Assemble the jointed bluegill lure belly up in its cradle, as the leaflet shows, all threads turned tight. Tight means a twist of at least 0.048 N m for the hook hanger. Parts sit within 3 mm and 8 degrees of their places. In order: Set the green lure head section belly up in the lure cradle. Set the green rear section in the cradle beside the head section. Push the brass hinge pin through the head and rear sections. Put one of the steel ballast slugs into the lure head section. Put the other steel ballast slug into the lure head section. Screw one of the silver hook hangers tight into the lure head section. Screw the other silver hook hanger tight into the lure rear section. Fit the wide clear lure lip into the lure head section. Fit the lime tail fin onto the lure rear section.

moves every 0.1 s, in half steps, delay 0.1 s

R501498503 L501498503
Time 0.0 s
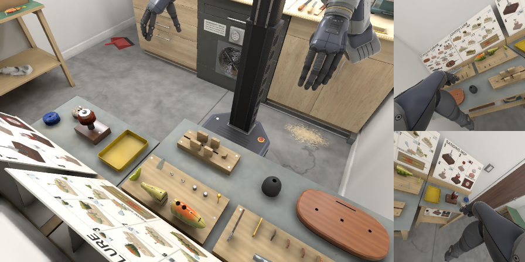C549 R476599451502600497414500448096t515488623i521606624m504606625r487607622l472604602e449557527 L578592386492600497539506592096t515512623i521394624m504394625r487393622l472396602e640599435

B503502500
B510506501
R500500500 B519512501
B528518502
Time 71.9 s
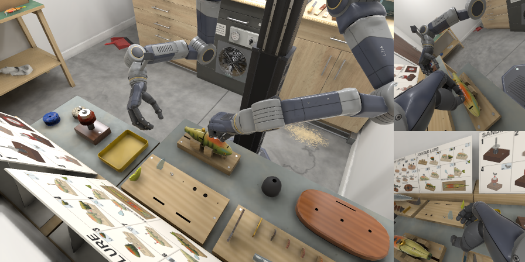C549 R470646391562567459445500416038t515520624i521573625m504573625r487574621l472576610e511631480 L526648374496600505565506424000t515457624i516447625m507456565r490458558l478459553e621593357

L498498506496612499500
L498498506494612498500e373458492
L500498506494610500500
L500498506496584501500
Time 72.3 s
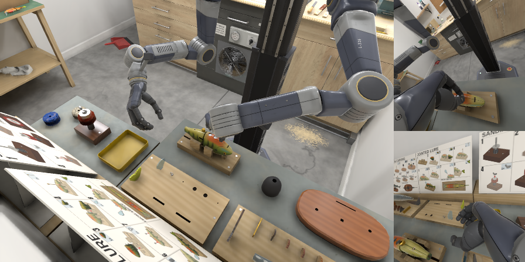C549 R470646391562567459445500416038t515520624i521573625m504573625r487574621l472576610e511631480 L525648375500600503487503401000t515458624i516447625m507456565r490458558l478459553e596586353

L501498504498542499500
L503498503498512499500
hold
Li501505499
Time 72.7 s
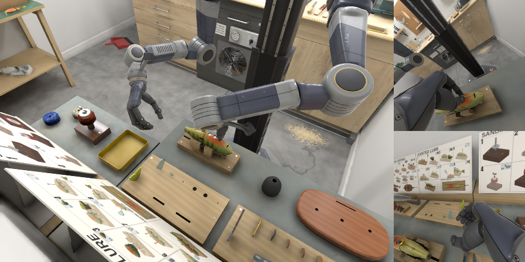C549 R470646391562567459445500416038t515520624i521573625m504573625r487574621l472576610e512631480 L525647375500600502460502409000t515458624i517447625m507456565r490458558l478459553e585582354

L504498501500496500500t500497499i500502499
L504496501500490500500t501500500i500500499
L501496503500480500500t500502500i500499500e518498495
L502496501502466501500t501503500i500497500
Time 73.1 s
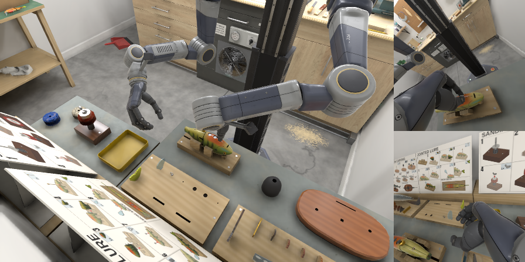C549 R470646391562567459445500416038t515520624i521573625m504573625r487574621l472576610e512631480 L525647375501600502465502406000t515459624i516447625m507456565r490458558l478459553e586583354

L503494499504442499500t500503500i499496500
L504496499504414499500t500508500i499492500m500500502r500500502l500500502e587528496
L504496499504396501500t500507500i499493500m500499504
L504496499504390501500i499496501m499500504r500503504l501503503e621534514
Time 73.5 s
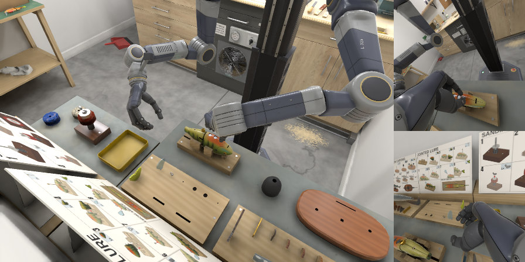C549 R470646391562567459445500416038t515520624i521573625m504573625r487574621l472576610e512631480 L525647375500600504515504401001t515465624i516441625m507456566r490458559l478459553e598586353

L504496501503392503500m499499504r500502504l501502503
L503498503501396503500m500500502r500500503l500500503e601520527
L501498503501402503500m500500502r500499503l500499503
L501498503500412500500m500500502r500500502l500500502
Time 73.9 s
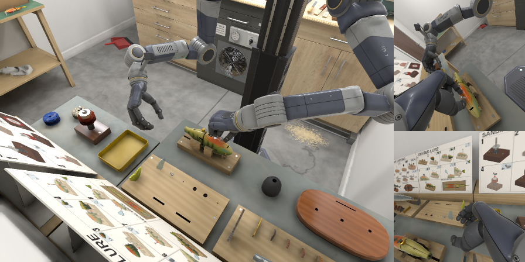C549 R470646391562567459445500416038t515520624i521573625m504573625r487574621l472576610e512631480 L526646374495600503582506443007t515468624i515438626m506455570r490459563l478460557e622592357

L501500504501420498500r500501503
L500502506501422498500m500500502l500501501
L501502504499420497500e504572556
L499500502499418497500
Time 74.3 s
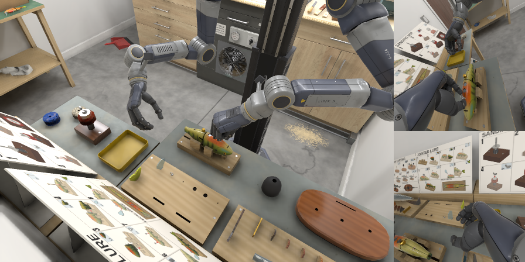C549 R470646391562567459445500416038t515520624i521573625m504573625r487574621l472576610e511631480 L526646375495600500600505500007t515469624i515439626m506455572r490460566l478461559e632597363

L500500500499408496500m500501501
L501504498502396492500
L500504500502392494500m500501501e410572568
L502506501502396494500
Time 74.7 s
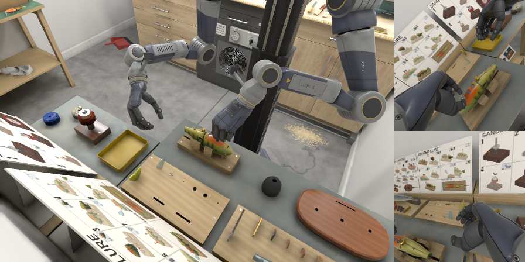C549 R470646391562567459445500416038t515520624i521573625m504573625r487574621l472576610e511631480 L525646375497600500576502565006t515469624i515439626m506456573r490460566l478461559e624616380

L504506501502424494500m500500501
L505506504501464496500
hold
hold
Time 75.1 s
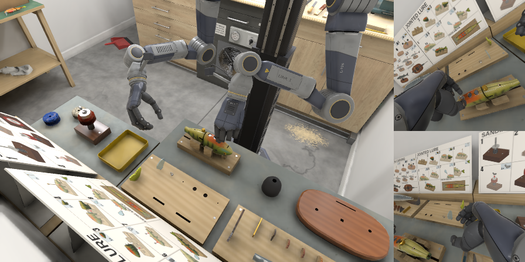C549 R470646391562567459445500416038t515520624i521573625m504573625r487574621l472576610e511631480 L525647375499600500540500592006t515469624i515439626m506456574r490460566l478461559e610623388

hold
hold
L501500503500502500500t500495500i501506500
L502500501500504500500
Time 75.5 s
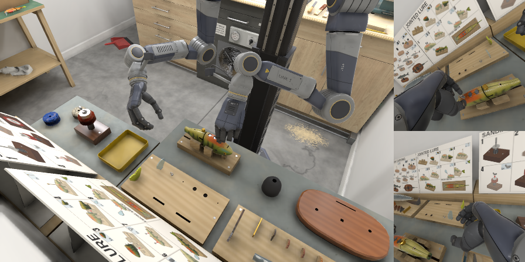C549 R470646391562567459445500416038t515520624i521573625m504573625r487574621l472576610e511631480 L526647375500600500540500592006t515468624i515439626m506456574r490460566l478461559e610623388

L502498501500508500500t500495500i501507500
L502498501500510500500t500495500i501507499
L503500503500516500500t500495500e514494490
L501500503500530500500t500495500
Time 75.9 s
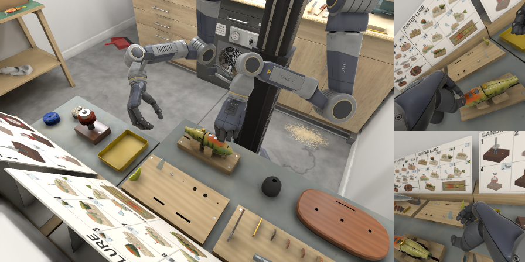C549 R470646391562567459445500416038t515520624i521573625m504573625r487574621l472576610e511631480 L526647375500600500546500589000t515462625i517447626m506456574r490460566l478461559e611623387

L502500501497562501500t500497500i500501500e556478473
L502498501496590505500t500496498i501506498m500500499r500500499
L504500501496600505500t501491496i502511496m500500497r500500497l501499498e583430434
L505500504498602506500t500490496i502513495
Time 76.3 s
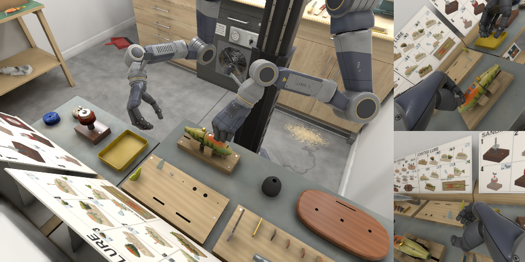C549 R470646391562567459445500416038t515520624i521573625m504573625r487574621l472576610e511631480 L525647375498600498584503555000t515460625i517448626m506456574r490460566l478461559e622618381

L504500501500594506500t501490496m500500497r500500497l501499497
L502498501501582504500m500500497r500500497
L502498501501576503500m500500497l500500498
L502498501501576503500m500500497r500500497l500500498e477440453
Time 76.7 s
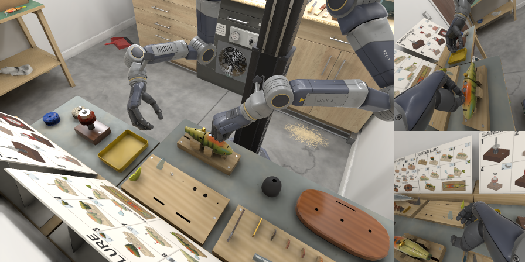C549 R470646391562567459445500416038t515520624i521573625m504573625r487574621l472576610e511631480 L526648375495600500598505483000t515459624i517449625m506456569r490460562l479460556e631593361

L500498500501576503500
L499498502501578503500m500500497r500500497l500499498
L499498502502590501500
L499498502500604500500m500500497r500499497l500499498
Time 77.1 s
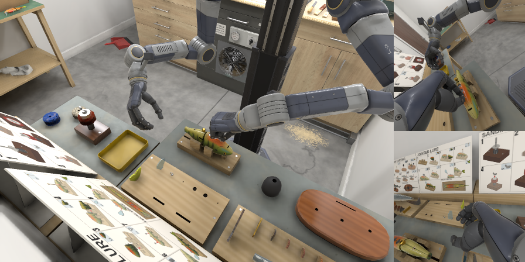C549 R470646391562567459445500416038t515520624i521573625m504573625r487574621l472576610e512631480 L526648375495600504577506437000t515459624i517449625m507456567r490460559l479460554e625590356

L497498503498612499500e380474475
L497498503496614499500m500499497l500499498
L499498504494614500500e371462496
L503498505493612502500r499499499
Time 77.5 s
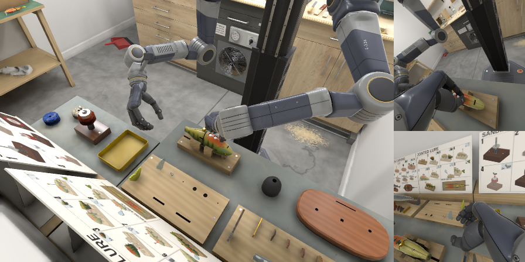C549 R470646391562567459445500416038t515520624i521573625m504573625r487574621l472576610e511631480 L525648375499600505505505400000t516459624i517449625m507455564r490459557l478458552e601586352

L503496505494578500500
L501498503496532499500
Lt500493498i501507497r500498499
L504500499t500497499i501504499m500500501r500499500
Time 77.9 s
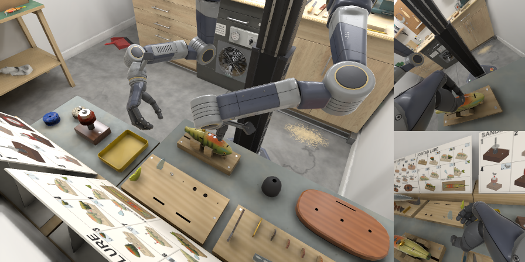C549 R470646391562567459445500416038t515520624i521573625m504573625r487574621l472576610e512631480 L525647375501600502460502408000t516459624i517450625m507455563r490458556l478458551e585581354

Lm500500502r500500502l501501501
Li501504499m500501503l501501502
Lr500501502
Lt500497499i500503499m500500501r500500501
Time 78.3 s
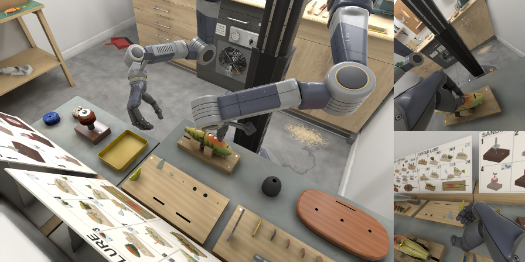C549 R470646391562567459445500416038t515520624i521573625m504573625r487574621l472576610e512631480 L525648375501600502460502408000t515461624i517449625m507456565r490458558l479459552e584581354

L502496501500494500500t500499500i500501500m500499499r500500499l500500499
L502496501500484500500t500501500i500499500m500499498e514496496
L502496501502470501500t500502500i500497500
L504496501504452499500t500503500i499494501
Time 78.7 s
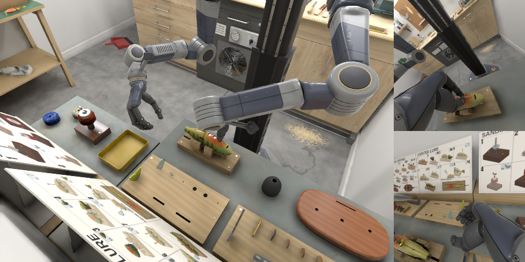C549 R470646391562567459445500416038t515520624i521573625m504573625r487574621l472576610e512631480 L525647375501600502468502405000t515462625i517449625m507455564r490458557l478459552e586581353

L504496499504422499500t501505500i499490501m500501501r500500501e580524493
L504494499504400501500t500507499i498486499m500501505r500502503l500500503
L504494499506392502500t500506500i498488499m500502507r500501506l500501503e622530506
L504496501505392504500t500501500i499494498m500501507
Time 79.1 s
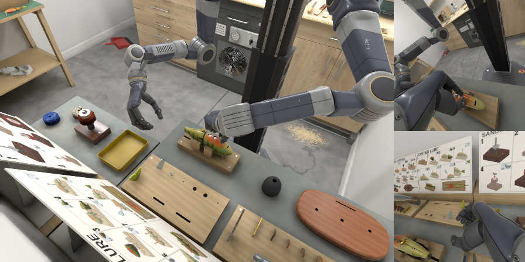C549 R470646391562567459445500416038t515520624i521573625m504573625r487574621l472576610e512631480 L525647375499600505529505404005t515468624i516442627m507456567r490459559l478459553e602585352

L504498501501396503500i500498500m500501504r500501503l501502503e605514520
L501498503500402500500t500498500m500500502r500500502l501501503
L501498503500412500500i500501500m500500502r500500502l501501503e564510524
L501500504500420500500r500500502e546532533
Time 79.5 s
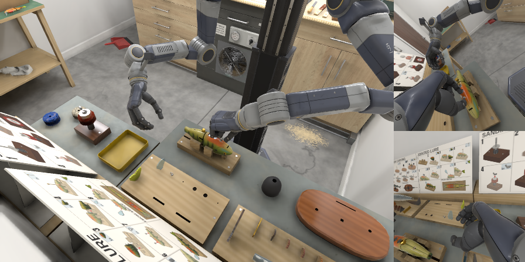C549 R470646391562567459445500416038t515520624i521573625m504573625r487574621l472576610e511631480 L526646374495600503590506458006t515468624i516437625m507457572r490460564l479461557e628589357

L501500504500424500500r500500502l500500502
L501500504499422497500e514564548
L501502504499420497500
L497502501499412496500
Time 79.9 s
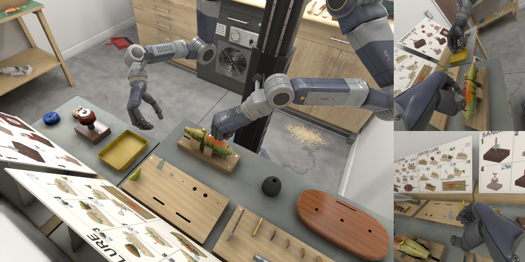C549 R470646391562567459445500416038t515520624i521573625m504573625r487574621l472576610e511631480 L526647375495600500599505515006t515468624i515438625m507457574r490460566l479461559e632603368

L498502499502402494500
L501504498502394494500e421582572
L502504501502394494500
L504506501502406494500e407540542
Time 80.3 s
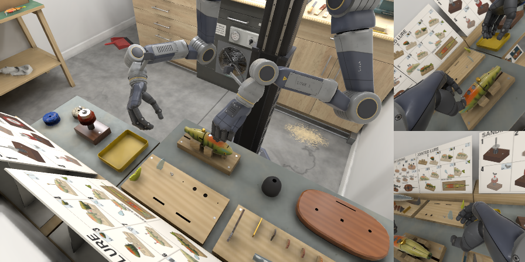C549 R470646391562567459445500416038t515520624i521573625m504573625r487574621l472576610e511631480 L525647374497600499569502573006t515468624i515438625m507457574r490460566l479461559e622618381

L505506504502444494500
hold
hold
hold
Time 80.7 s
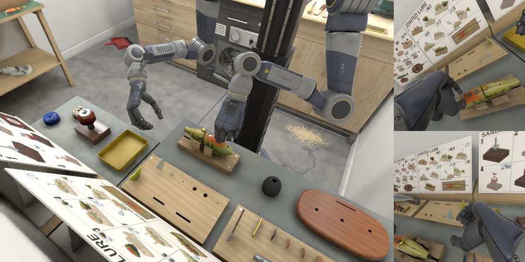C549 R470646391562567459445500416038t515520624i521573625m504573625r487574621l472576610e511631480 L525647375500600500540500592006t515468624i515438625m507457574r490460566l479461559e610623386

Lt500495500i500504500
L501500503500504500500
L501498503500508500500
L502498501500510500500t500496500i501504500
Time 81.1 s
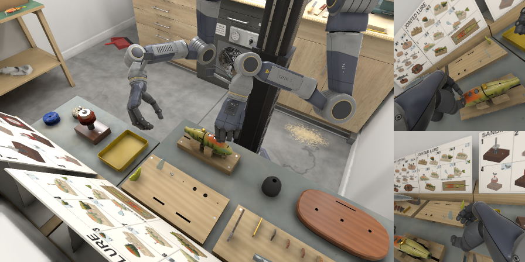C549 R470646391562567459445500416038t515520624i521573625m504573625r487574621l472576610e511631480 L526647375500600500543500590000t515464624i516441625m507457574r490460566l479461559e611623386

L502500501500516500500t500496500i501504500
L502500501500530500500t500496500i501504500
L502498501497560501500t500496500i500504500e558476474
L502498501496590505500t500496500i500504500
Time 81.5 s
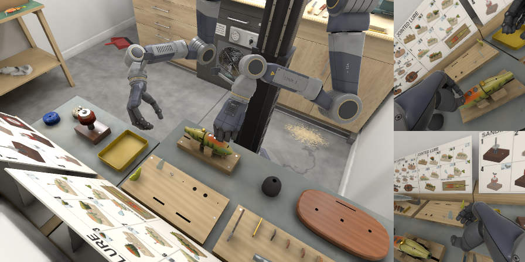C549 R470646391562567459445500416038t515520624i521573625m504573625r487574621l472576610e511631480 L525648375500600500559500581000t515461624i517445625m507457574r490460566l479461559e614622386

L504500501496602505500t500497499i500502499e586430432
L505500504498602506500t500493497i501507497m500499499r500500499l500500499
L503500503500592506500t500490495i502510495m500500497r500500497l501500497
L502500501503582505500t500490496i502511496
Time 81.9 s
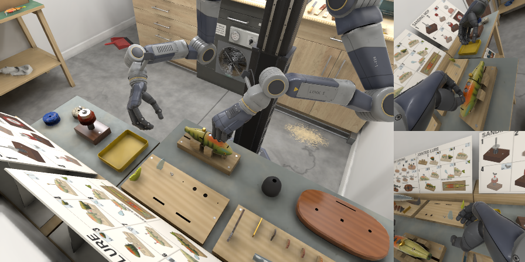C549 R470646391562567459445500416038t515520624i521573625m504573625r487574621l472576610e511631480 L526648375496600498598504520000t516459624i516446625m507457573r490460566l479461559e630608372

L500498500503578505500m500500497r500500497
L500496500501576504500m500500497r500500497l501499497
L498496499501574503500m500500497
L497496501501574503500m500500497r500500497
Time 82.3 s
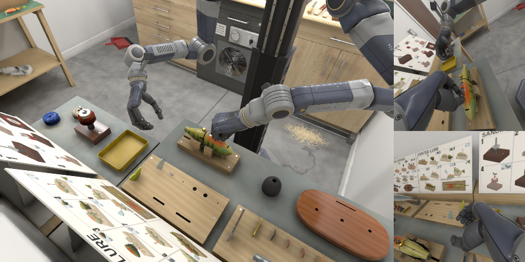C549 R470646391562567459445500416038t515520624i521573625m504573625r487574621l472576610e511631480 L526648374494600502593506463000t515458623i517448625m507457569r490460562l479461555e630590358

L499498504500586500500m500500497r500500497l500500498
L499498504498602499500
L497498503498610499500m500500497r500499497l500500498e381480478
L499498504496612499500
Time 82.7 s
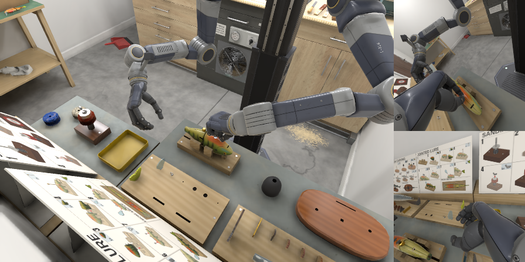C549 R470646391562567459445500416038t515520624i521573625m504573625r487574621l472576610e512631480 L526648375497600505548506412000t515458623i517448625m507457566r490460559l479460553e615588354

L499498504494614500500e371464496
L500498506494614500500t501491497m500499498r499499499l500499499
L503498505494584500500
L503498503496538499500
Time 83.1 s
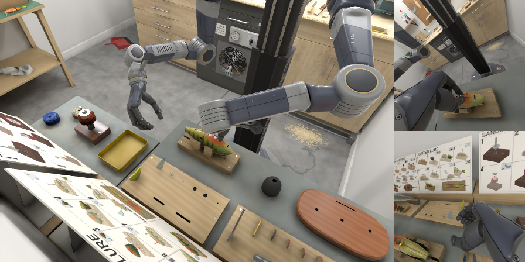C549 R470646391562567459445500416038t515520624i521573625m504573625r487574621l472576610e512631480 L525648375500600502463502407000t515458624i517448625m507456563r490459557l479459551e586581353

Lt500492497i501506497m500499500r500498499l500499500
Lt500495499i500503499
Lt500497499i500501499m500500502r500499501l500500501
L504498501500496500500t500498500i500501500m500501501r500501501
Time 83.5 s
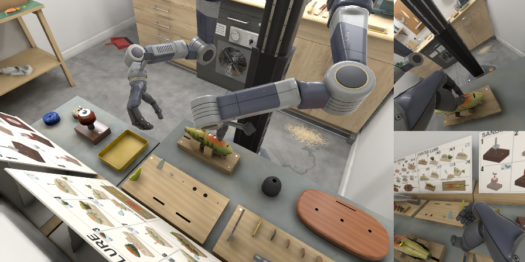C549 R470646391562567459445500416038t515520624i521573625m504573625r487574621l472576610e512631480 L525648375501600501460502408000t515459624i517447625m507455563r490457556l478459551e584580354

L502496501500490500500t500500499i500501500m500500499r500501500l500501500
L502496501502478501500t500501500i500499500l500500499e516500495
L502496501502464501500t500503500i500498500m500500499
L504496499503440499500t501504500i500497500
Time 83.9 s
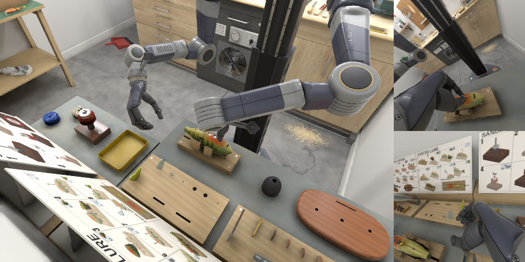C549 R470646391562567459445500416038t515520624i521573625m504573625r487574621l472576610e512631480 L525647375500600502471502404000t515460624i516446625m507455563r490458556l478459551e586581353

L504496499504412499500t500507500i499494500m500500502r500501502l501501502e592524493
L504496499506396502500i499494500m500503504r500501504l501501503
L504496501505390504500m500501507l501502504e622528511
L502496501503392503500t500502500m500501504r500501506l500501505
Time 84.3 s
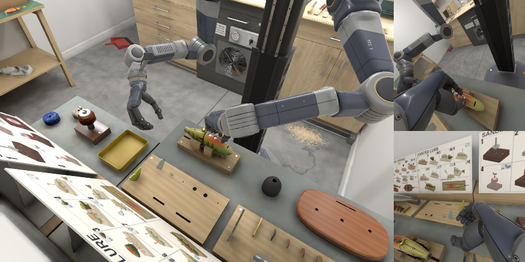C549 R470646391562567459445500416038t515520624i521573625m504573625r487574621l472576610e512631480 L526647375497600505547506412004t515467624i516440625m507457567r490459560l479460554e611587353

L502498501501400503500m500500503
L501498503500406500500m499500502r500500504l500500503e576500517
L503498505500416500500r500500502e556510522
L503500505500422500500m500500502r500500502l501500502e541534531
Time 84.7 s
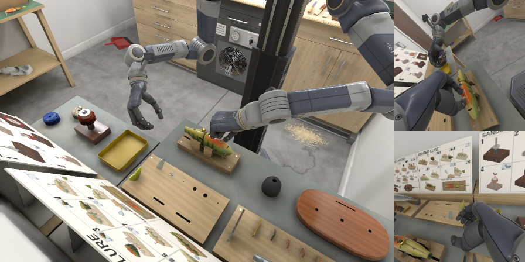C549 R470646391562567459445500416038t515520624i521573625m504573625r487574621l472576610e512631480 L526646374495600502590506457005t515468624i516439625m506457570r490460564l478461558e626588356

L501500504501422498500m500500502
L499500504499420497500m500500502e507572552
L499502502499418497500m500500502
L500502500499410496500m500500502
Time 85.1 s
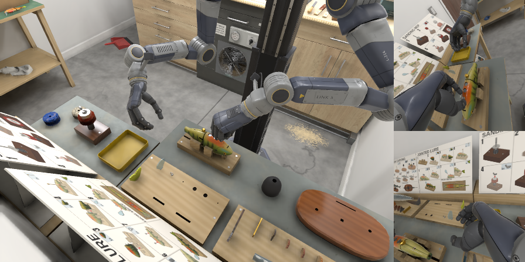C549 R470646391562567459445500416038t515520624i521573625m504573625r487574621l472576610e511631480 L526647375495600500599505514005t515468624i516439625m506457572r490460566l479461559e632599365

L501504498502398492500m500499502
L500504500502392492500e409580570
L502506501502392494500
L504506501501420496500
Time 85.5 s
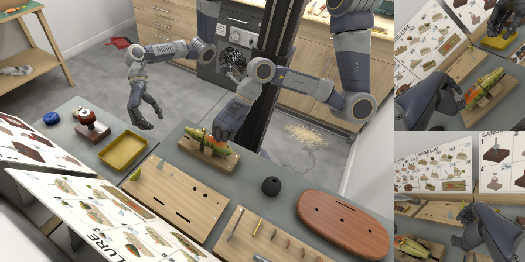C549 R470646391562567459445500416038t515520624i521573625m504573625r487574621l472576610e511631480 L525647375498600500563501578005t515468624i516439625m506457574r490460566l479461559e620619381

L505504504501464496500
L506502502499490496500
hold
hold
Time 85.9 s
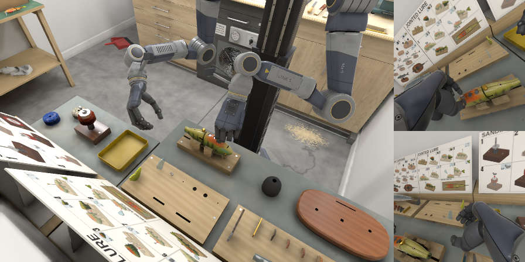C549 R470646391562567459445500416038t515520624i521573625m504573625r487574621l472576610e511631480 L526647375500600500539500592005t515468624i516439625m506456574r490460566l479461559e610623387

L501500503500502500500
L501500503500504500500t500496500i500504500
L501500503500504500500
L502500501500506500500t500496500i500504500
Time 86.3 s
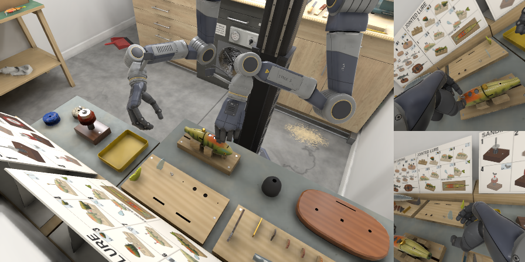C549 R470646391562567459445500416038t515520624i521573625m504573625r487574621l472576610e511631480 L526648375500600500541500591003t515466624i516440625m506456574r490460566l479461559e610623387

L502498501500510500500t500496500i501504500e507494490
L502498501500518500500i501504500
L502498501500530500500t500496500i501504500
L502500501497562501500t500496500i500504500e559474472
